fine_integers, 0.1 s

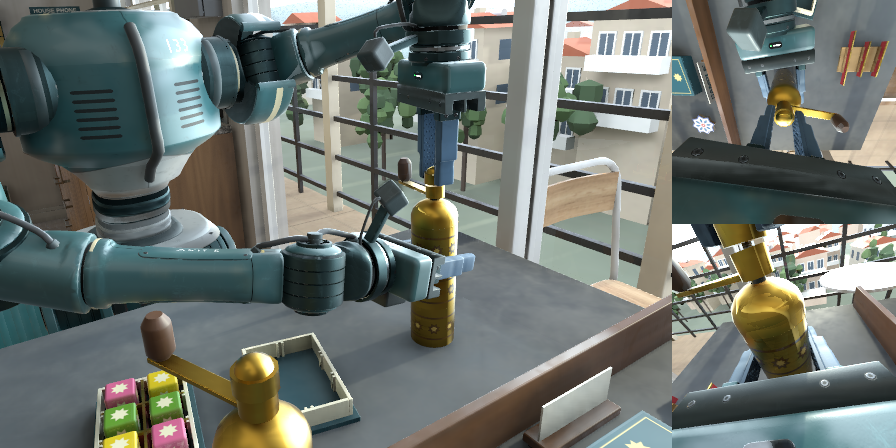R 481 231 110, -7 98 -21, 100 7 1, 54. L 482 211 222, 0 1 -100, -95 30 0, 25. Base. Camera 878 -215 382, -76 54 -36, 59 80 -4
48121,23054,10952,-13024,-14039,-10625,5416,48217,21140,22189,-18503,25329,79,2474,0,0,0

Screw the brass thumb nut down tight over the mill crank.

48098,23093,10913,-13061,-14087,-10602,4170,48206,21081,21788,-10975,29536,194,1151,-14,13,0
